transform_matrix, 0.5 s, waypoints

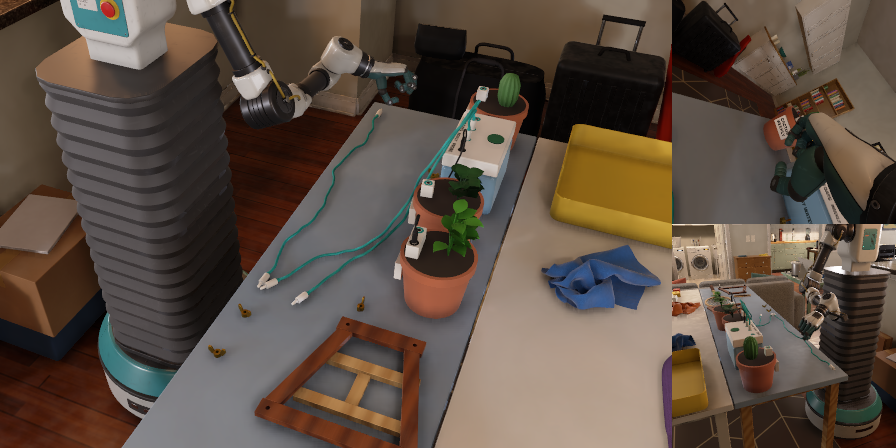R 380 -513 917, -1 -53 -85, 71 -60 37, 15, tips 17 26 107, 18 68 108, 6 44 74, -10 40 66, -22 39 60. Base. Camera -1225 -989 1844, 72 30 -63, 40 -92 2
matrix: 0.706 0.708 -0.012 0.380 0.596 -0.604 -0.528 -0.513 -0.381 0.366 -0.849 0.917; gripper: 0.015; thumb: 0.017 0.026 0.107; index: 0.018 0.068 0.108; middle: 0.006 0.044 0.074; ring: -0.010 0.040 0.066; little: -0.022 0.039 0.060
base: 0.000 0.000 0.000

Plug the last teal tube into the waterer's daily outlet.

matrix: 0.705 0.709 -0.015 0.385 0.597 -0.604 -0.528 -0.512 -0.384 0.364 -0.849 0.915; gripper: 0.014; little: -0.021 0.039 0.060
base: -0.003 -0.001 0.020
